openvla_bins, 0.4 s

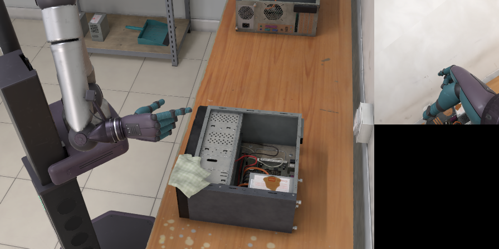R -34 -45 1229, 77 -41 49, 60 21 -77, 71, tips 15 -12 123, 16 105 124, 6 44 79, -10 39 71, -22 39 65. Camera 1252, -7 -72 -69

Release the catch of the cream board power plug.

138 132 138 110 113 129 143 128 139 129 127 119 129 128 128 125 128 129 125 128 128 127
